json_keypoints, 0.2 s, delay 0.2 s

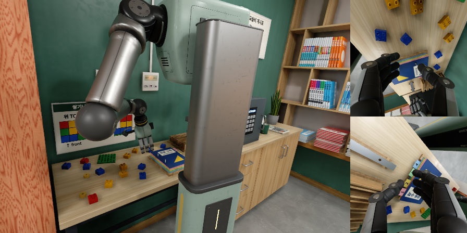R 314 -178 127, -33 28 -90, -72 55 43, 18, tips 0 -19 145, 23 17 147, 0 17 147, -23 17 147. L 256 132 140, 24 -25 -94, 96 -6 27, 40, tips 0 29 145, 23 -28 147, 0 -28 147, -23 -28 147. Base. Camera -562 388 534, 86 -43 -26, -43 -90 7
{"right": {"points": [354.0, -212.3, 234.8, 327.9, -188.9, 118.4, 300.7, -168.0, 135.0], "thumb": [0.0, -19.0, 145.4], "index": [23.0, 17.3, 146.8], "middle": [0.0, 16.9, 146.6], "ring": [-23.0, 17.2, 146.7]}, "left": {"points": [227.1, 161.5, 252.7, 285.1, 130.3, 148.0, 227.6, 133.8, 132.2], "thumb": [0.0, 29.5, 144.9], "index": [23.0, -28.0, 146.6], "middle": [0.0, -28.0, 146.6], "ring": [-23.0, -28.0, 146.6]}, "base": [0.0, 0.0, 0.000]}

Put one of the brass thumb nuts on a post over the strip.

{"right": {"points": [353.8, -209.7, 241.7, 329.4, -195.3, 123.6, 299.9, -175.9, 138.2], "thumb": [0.0, -19.3, 145.4], "index": [23.0, 17.7, 146.7], "middle": [0.0, 17.0, 146.5], "ring": [-23.0, 17.3, 146.6]}, "left": {"points": [226.9, 161.3, 252.8, 284.9, 130.1, 148.1, 227.5, 133.5, 132.3], "thumb": [0.0, 29.4, 145.0], "index": [23.0, -28.4, 146.8], "middle": [0.0, -28.4, 146.8], "ring": [-23.0, -28.4, 146.8]}, "base": [-0.1, -0.2, 0.000]}
